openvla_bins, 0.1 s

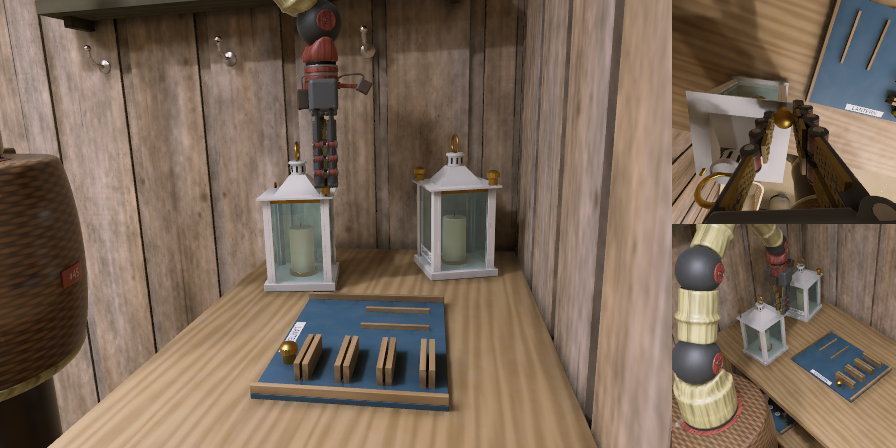R -21 -92 1007, 3 98 22, 10 21 -97, 23. Base. Camera 365, -4 -97 -22

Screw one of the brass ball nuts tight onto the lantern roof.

128 128 128 128 128 128 26 128 128 128
